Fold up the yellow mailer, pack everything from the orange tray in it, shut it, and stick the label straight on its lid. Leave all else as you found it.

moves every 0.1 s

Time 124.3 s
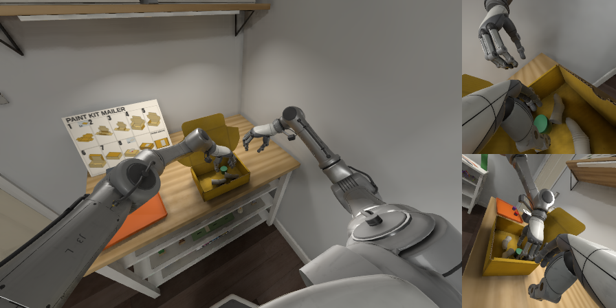C543 R528633401476597503404476511044t514521634i525581636m507581635r489581631e596611321 L493654391499600499411499454058t513486634i525412635m506412635r489411632e443577304

L495452494e473454509
L482450486500501500500e458449505
L463464473500502500500e442454497
L446480462499503499500e432465488
L437491457499503499500
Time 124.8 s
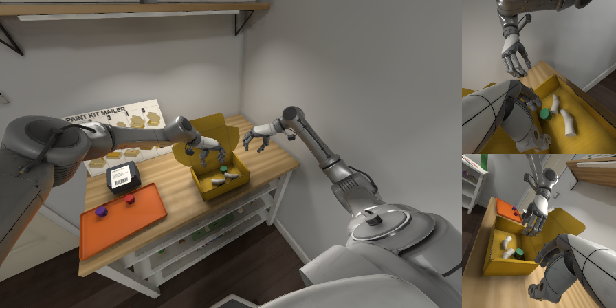C543 R528633401476597503404476511044t514521634i525581636m507581635r489581631e596611321 L477636380499600501410499457058t513486634i525412635m506412635r489411632e416551305

L434498455498504499500
L433500454498504499500
L433500455498504500500
L432500456498503500500
L429502462498504500500
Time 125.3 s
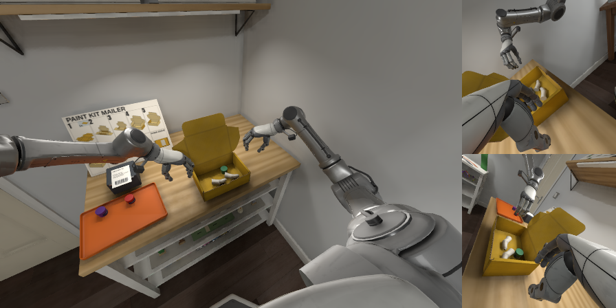C543 R529633401476597503404476511044t514521634i525581636m507581635r489581631e597611321 L444635359499600501407500462058t513486634i525412635m506412635r489411632e384544289

L425504469498504500500
L422505478498505500500
L421506486498505500500
L422506492499505500500
L425507494499505500500
